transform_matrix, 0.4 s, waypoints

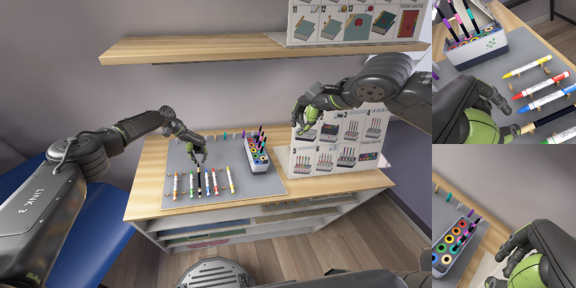R 443 -320 275, 1 0 -100, 100 1 1, 13, tips 20 24 125, 21 61 126, 5 43 114, -9 34 64, -20 35 59. L 520 11 65, -34 -1 -94, 1 100 -2, 1, tips 22 -35 125, 21 -66 125, 5 -37 69, -9 -34 64, -20 -36 59. Base. Camera 103 -13 585, 69 -9 -72, -13 -99 0
right matrix: -0.009 1.000 0.012 0.443 1.000 0.009 0.003 -0.320 0.003 0.012 -1.000 0.275; gripper: 0.013; thumb: 0.020 0.024 0.125; index: 0.021 0.061 0.126; middle: 0.005 0.043 0.114; ring: -0.009 0.034 0.064; little: -0.020 0.035 0.059
left matrix: -0.942 0.009 -0.336 0.520 0.013 1.000 -0.011 0.011 0.336 -0.015 -0.942 0.065; gripper: 0.001; thumb: 0.022 -0.035 0.125; index: 0.021 -0.066 0.125; middle: 0.005 -0.037 0.069; ring: -0.009 -0.034 0.064; little: -0.020 -0.036 0.059
base: 0.000 0.000 0.000

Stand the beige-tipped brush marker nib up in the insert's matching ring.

right matrix: -0.009 1.000 0.011 0.443 1.000 0.009 0.003 -0.320 0.003 0.011 -1.000 0.275; thumb: 0.020 0.025 0.124; ring: -0.009 0.035 0.064; little: -0.019 0.034 0.060
left matrix: -0.938 0.003 -0.347 0.520 0.006 1.000 -0.006 0.015 0.347 -0.007 -0.938 0.064; ring: -0.009 -0.033 0.065; little: -0.019 -0.035 0.059
